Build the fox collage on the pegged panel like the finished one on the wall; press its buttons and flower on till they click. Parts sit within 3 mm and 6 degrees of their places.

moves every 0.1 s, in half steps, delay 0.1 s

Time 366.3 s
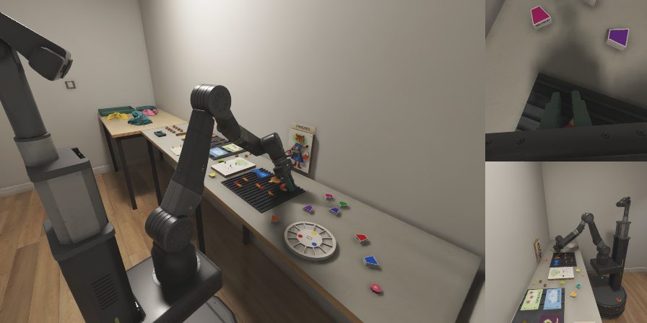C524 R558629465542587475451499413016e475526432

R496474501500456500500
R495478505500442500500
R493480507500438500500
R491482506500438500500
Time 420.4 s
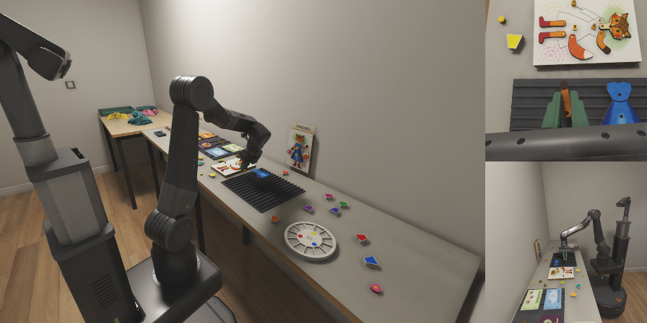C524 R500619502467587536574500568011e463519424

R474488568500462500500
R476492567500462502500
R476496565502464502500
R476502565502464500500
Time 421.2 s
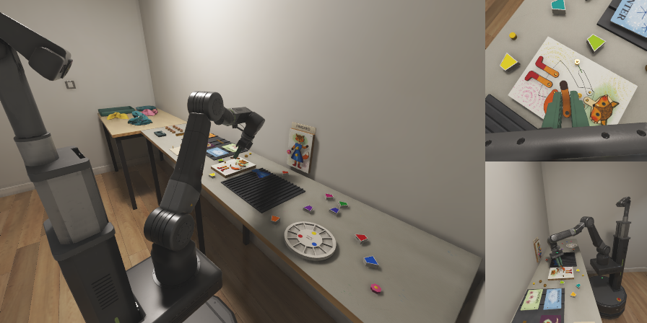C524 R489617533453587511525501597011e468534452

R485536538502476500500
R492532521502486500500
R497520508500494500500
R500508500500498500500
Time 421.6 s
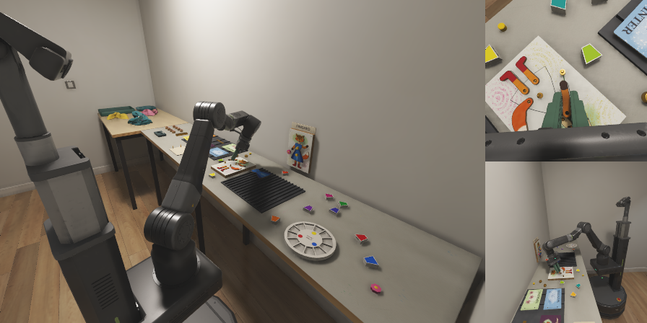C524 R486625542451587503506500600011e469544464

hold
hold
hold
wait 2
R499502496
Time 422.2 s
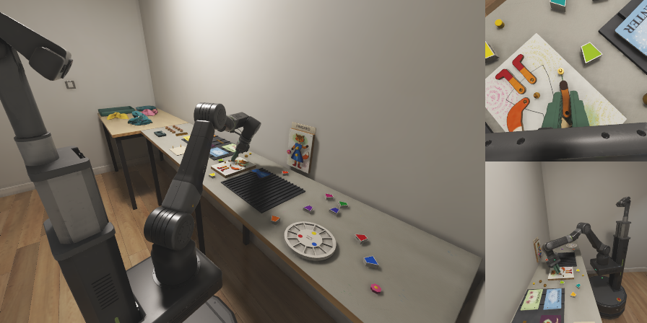C524 R486626543451587502505500600011e469545465

R499506496
R499506496
R498506498
R500504498
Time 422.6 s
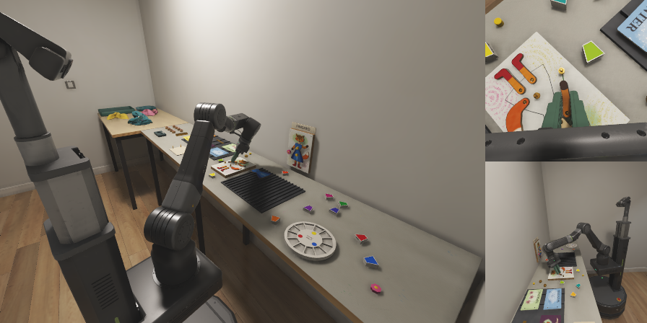C524 R486628542451587502505500600011e469545465

R500504498
hold
R498502498
hold
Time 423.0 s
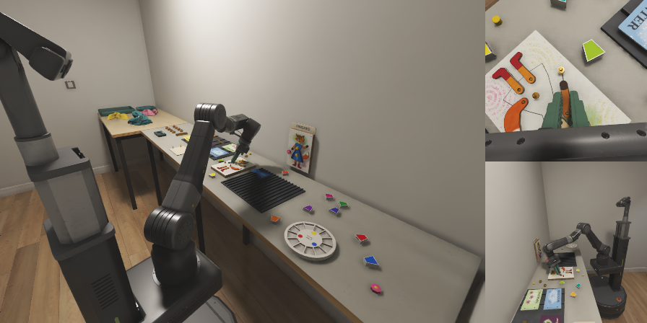C524 R486629542451587502505500600011e469545465

hold
hold
R500500498500500500510
R500500498500500500506
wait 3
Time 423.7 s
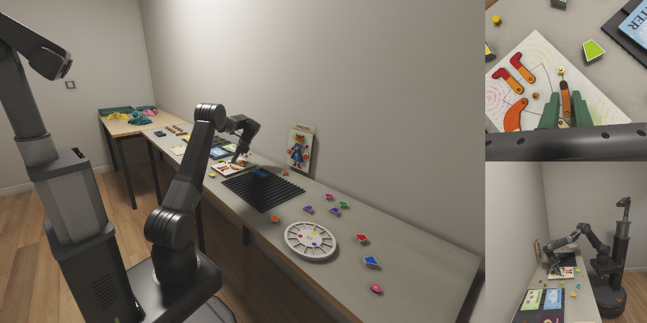C524 R486629542451587502505500600021e469545465

hold
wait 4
R498494498
R500486498
R503472496500504500500
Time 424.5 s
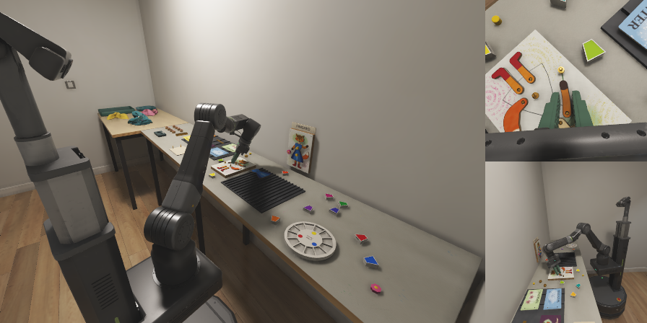C524 R486629542451587502505500600017e469545465

R508458491500510500540
R524446480500522500540
R540446467500536500540
R552458458502542500540
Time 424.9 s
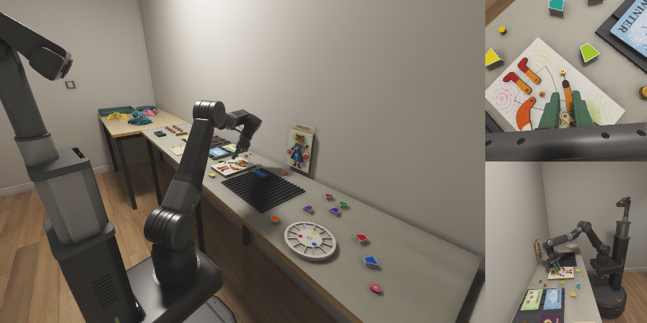C524 R488620541452587506514500599017e469541461

R554474457502542502537
R557486455500542502500
R557494455500542500500
R557504455500542500500
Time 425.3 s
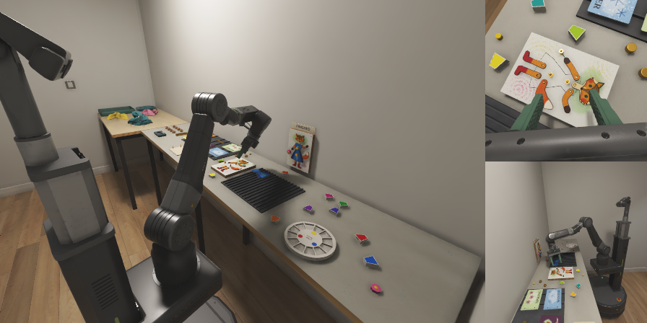C524 R500614531456587522545500589066e472533448

R557514455500540500500
R552526458500538500500
R545534463502536500500
R531536475500528500500
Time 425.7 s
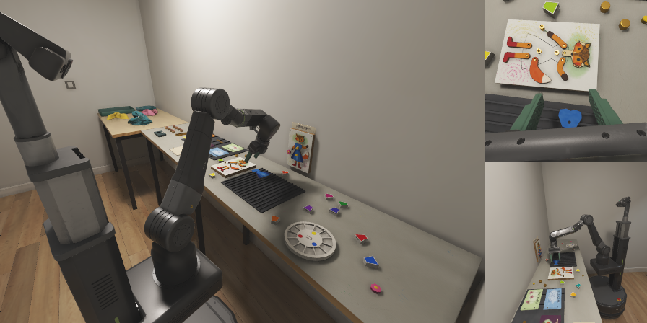C524 R512617522464587535570500571066e474529440

R517534487500518498500
R505522495500508498500
R500508498
hold
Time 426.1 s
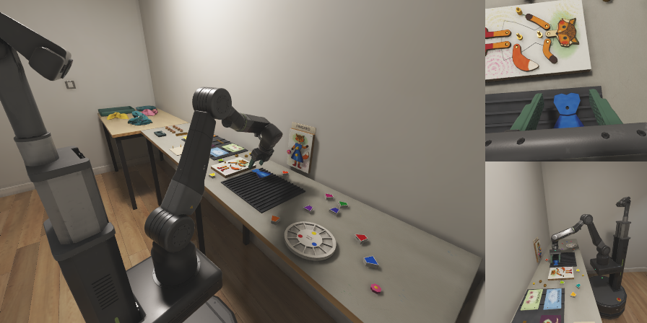C524 R517624519470586541580500560066e475528438

R500500500500500500500
R498498498
hold
hold
hold
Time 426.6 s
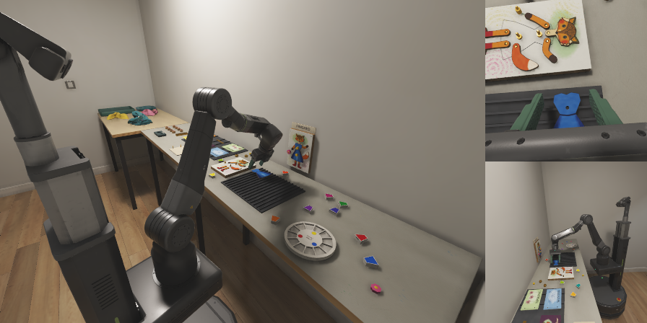C524 R517625519470586541580500560066e475529438

R498508500
R498516502500502500490
R498520502
R498516500
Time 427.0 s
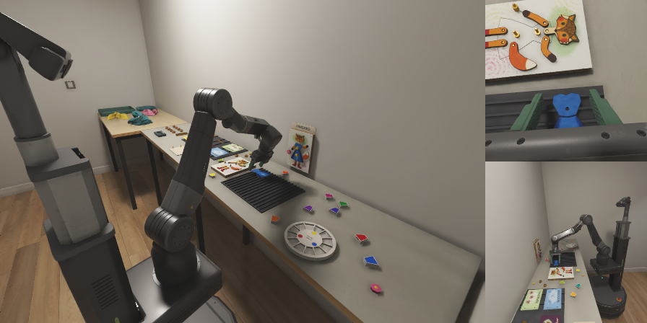C524 R517627519470586541581500559066e476529439

R498510498
R500506498
hold
hold
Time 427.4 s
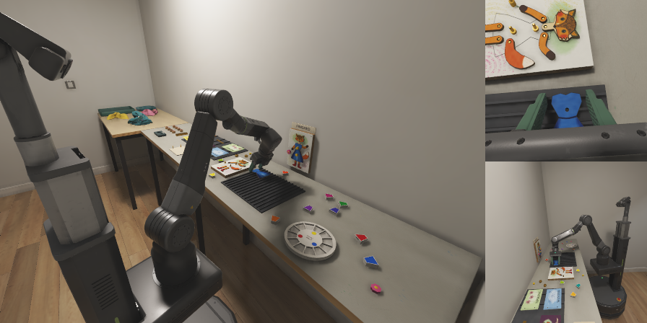C524 R517630519470586541581500559056e476530440

R498498498500500500481
hold
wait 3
R498498500500500500504
hold
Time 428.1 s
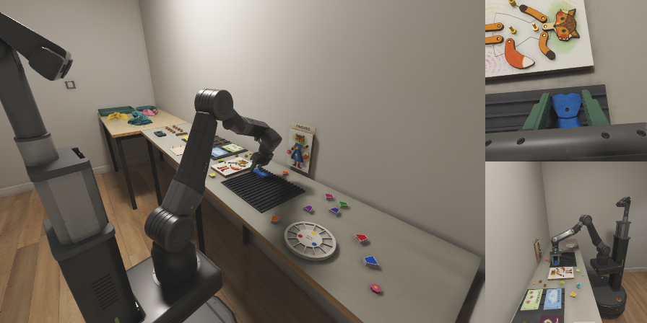C524 R517630519470586541581500559044e476530440

hold
R500500498
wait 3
R498494498
R498486498
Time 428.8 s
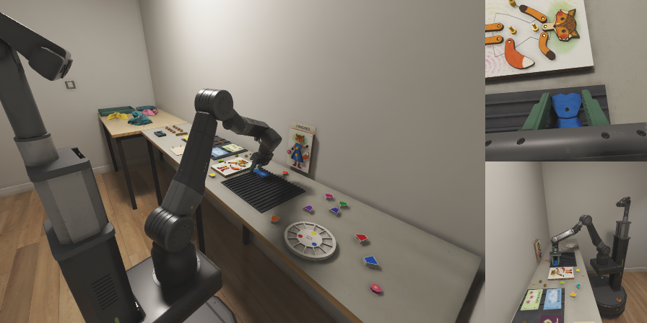C524 R517630519470586541581500559045e476530440

R498470502500508500500
R495456505500520500500
R486450512500538498500
R476452520500554498500
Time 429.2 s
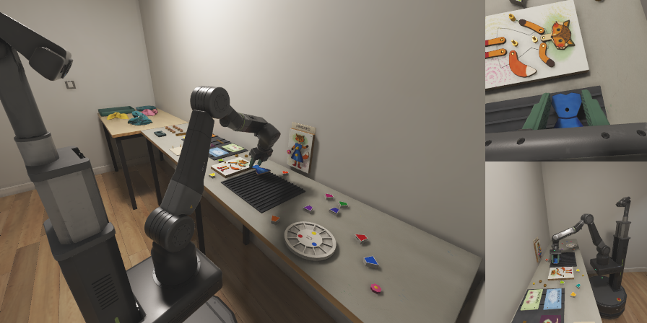C524 R516623520475587543587500549045e474527438

R469458527500560500500
R466470531500560500500
R466480531500560500500
R464486530502560500500
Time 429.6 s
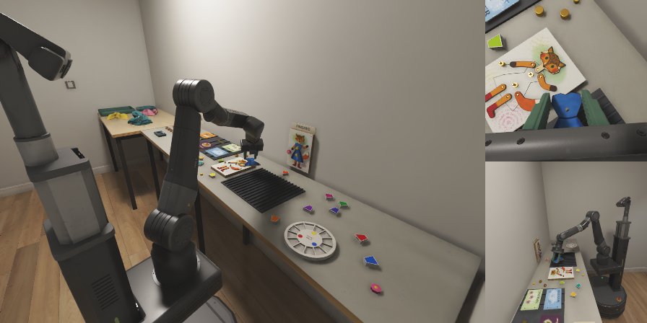C524 R509615526497587550600500506045e462522432

R462492530502562500500
R462500530500562500500
R462508530500562500500
R464516530502560500500
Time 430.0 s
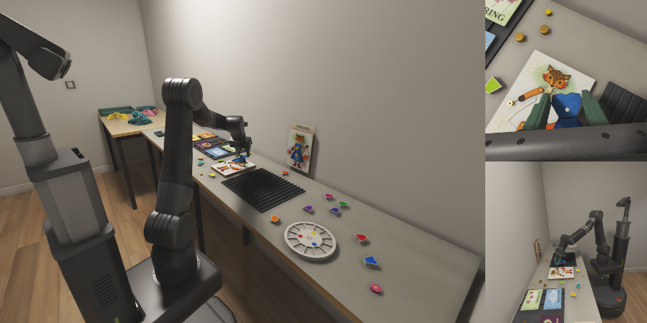C524 R501614533520587546592500461045e453521433

R467526525502558500500
R474532520500554500500
R484532511500542500500
R491528505502528500500
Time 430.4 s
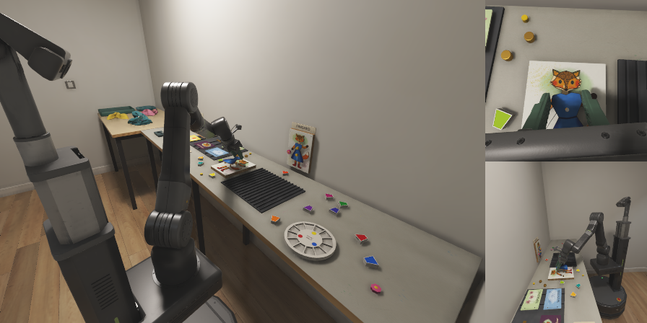C524 R495621539537587534568499427045e448524442

R498518498502514500500
R500506498
R500500498
hold
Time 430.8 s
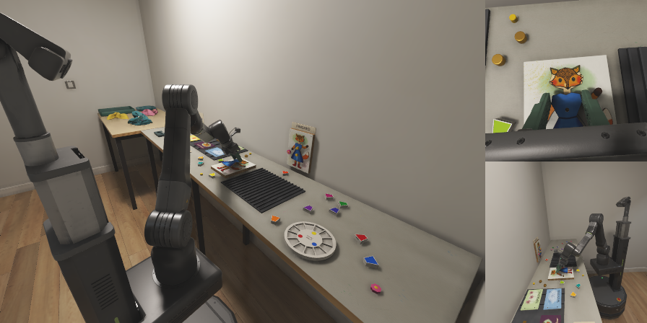C524 R494624539540586531561500421045e447527446

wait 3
R503500496
R505502497
R503504496
R500506498
R500506498
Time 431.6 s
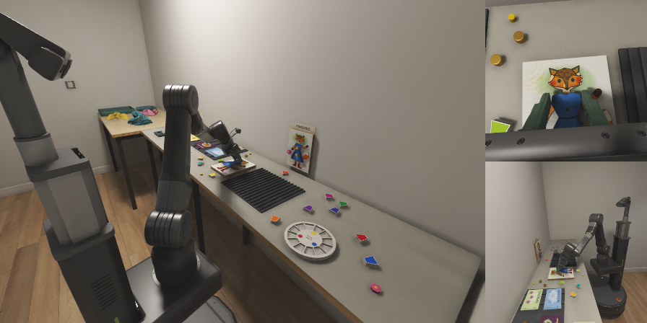C524 R495625539540586531561500421045e448527447

R500508498
R500506498
R500504498
R501502496
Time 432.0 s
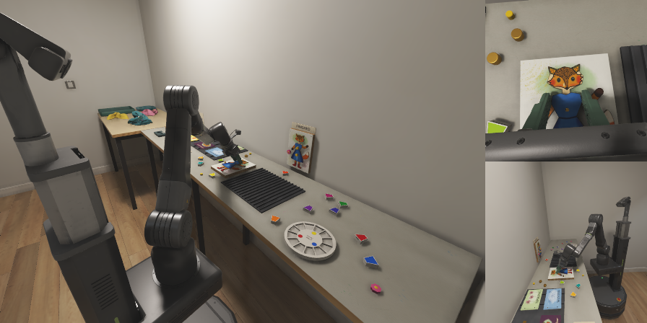C524 R495627539540586531561500421045e448527448

hold
R498500498
hold
hold
hold
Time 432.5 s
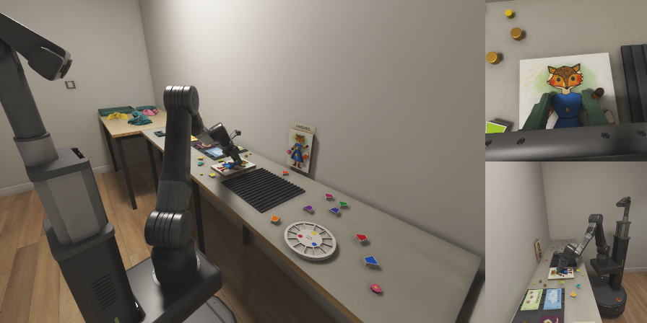C524 R495628539540586531561500421045e448528448

R500500498500500500510
R500500498500500500509
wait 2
R500498498
hold
